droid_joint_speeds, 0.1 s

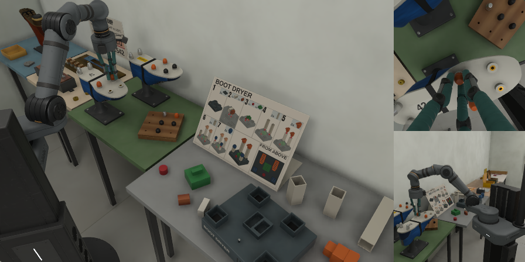R joints 76 -46 34 72 -26 88 163, 460 -369 247, 0 0 -100, -64 -77 0, 22. Torso joints 810. Base. Camera -899 -469 992, 75 -16 -65, -24 -97 -4

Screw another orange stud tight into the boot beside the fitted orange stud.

[0.00, 0.00, 0.00, 0.00, 0.00, 0.00, 0.00, 0.71, 0.000, 0.000, 0.000, 0.00]
